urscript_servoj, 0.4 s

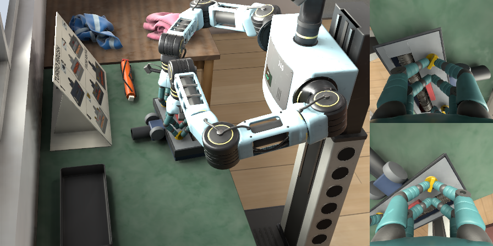R joints 65 56 -69 123 -101 98 3, 394 -193 871, 0 0 -100, -49 -87 0, 3, tips 19 -10 130, 19 10 130, -19 6 128, -19 -5 128. L joints 77 9 -82 97 -102 97 77, 388 -50 869, 0 0 -100, 99 -15 0, 7, tips 18 12 129, 19 -12 130, -19 -5 129, -19 5 129. Torso joints 631. Base. Camera 635 1158 1905, -16 -76 -63, -98 18 4
servoj([1.1409, 0.9796, -1.1970, 2.1483, -1.7642, 1.7108, 0.0564]) # right
rq_move(247) # right
set_thumb([0.019, -0.010, 0.130]) # right
set_index([0.019, 0.010, 0.130]) # right
set_middle([-0.019, 0.006, 0.128]) # right
set_ring([-0.019, -0.005, 0.128]) # right
servoj([1.3389, 0.1544, -1.4381, 1.6843, -1.7867, 1.6908, 1.3514]) # left
rq_move(238) # left
set_thumb([0.018, 0.012, 0.129]) # left
set_index([0.019, -0.012, 0.130]) # left
set_middle([-0.019, -0.005, 0.129]) # left
set_ring([-0.019, 0.005, 0.129]) # left
set_torso([0.631])
set_base([0.000, 0.000, 0.0000])

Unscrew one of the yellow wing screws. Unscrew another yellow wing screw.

servoj([1.1667, 1.0456, -1.2242, 2.1539, -1.7425, 1.6783, -1.0261]) # right
rq_move(255) # right
set_thumb([0.019, 0.005, 0.123]) # right
set_index([0.019, -0.013, 0.119]) # right
set_middle([-0.019, -0.012, 0.119]) # right
set_ring([-0.019, 0.013, 0.119]) # right
servoj([1.3017, 0.1541, -1.3921, 1.6444, -1.8295, 1.7191, 2.0370]) # left
rq_move(255) # left
set_thumb([0.018, -0.004, 0.121]) # left
set_index([0.019, 0.018, 0.112]) # left
set_middle([-0.019, 0.020, 0.112]) # left
set_ring([-0.019, -0.020, 0.111]) # left
set_base([0.000, 0.000, -0.0001])
